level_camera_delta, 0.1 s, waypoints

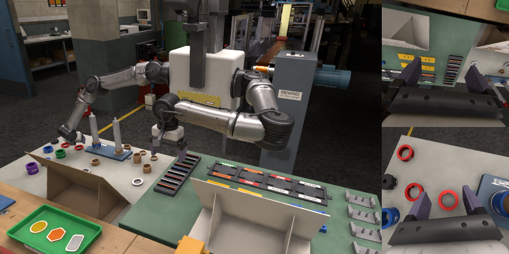R -698 808 1434, -5 71 71, 100 0 7, 68. L -70 477 763, 0 100 0, -91 0 42, 94. Base. Camera 865, 1 44 90, 100 -2 0

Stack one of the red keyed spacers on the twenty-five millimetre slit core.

R500506501500500500497 L500500500 B500500500
